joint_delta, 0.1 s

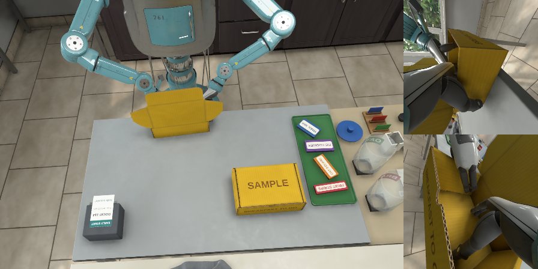R joints 85 25 -117 99 31 -35 64, 467 -22 795, 2 2 -100, 70 72 3, 96, tips 15 -12 122, 21 104 124, 4 104 125. L joints 70 47 -103 111 9 -27 9, 483 115 815, 64 4 -77, -7 100 0, 39, tips 15 -19 125, 21 -76 125, 4 -69 126. Torso joints 305. Base. Camera 1277 122 1950, -54 -2 -84, 5 100 -5

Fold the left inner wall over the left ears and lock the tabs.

R486497493484496510497491t500507501i500500500m501492502 L506507496501506507495474t502477494i500514497m500507497 B500500500
